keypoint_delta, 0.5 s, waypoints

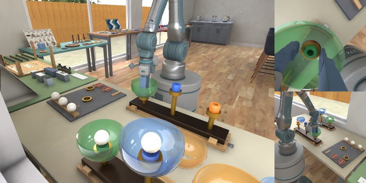R 48 369 782, 2 100 6, 26 -6 96, 61. Base. Camera 484, 0 44 90, 100 -1 0

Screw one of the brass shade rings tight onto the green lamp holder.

R500500499503500516495501485 B500500500
